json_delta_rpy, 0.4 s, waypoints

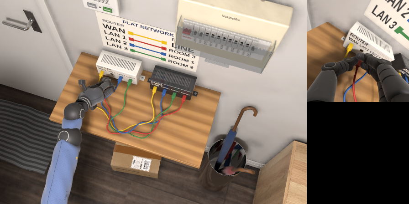R 732 -550 56, 76 -32 -57, -6 -90 43, 0, tips 0 -10 175, 15 3 175, -15 18 178. Base. Camera 34 -766 1432, 40 0 -91, 0 -100 0

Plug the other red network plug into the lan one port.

{"arm": {"position": {"x": 3.8, "y": -1.1, "z": -1.4}, "rotation": {"roll": -0.2, "pitch": 0.0, "yaw": -0.1}, "thumb": {"thumb_x": 0.0, "thumb_y": 3.0, "thumb_z": -1.0}, "index": {"index_x": 0.0, "index_y": 2.0, "index_z": 1.0}, "middle": {"middle_x": 0.0, "middle_y": -9.5, "middle_z": -3.0}}, "base": {"forward": 0.1, "left": 0.0, "turn_left": 0.0}}
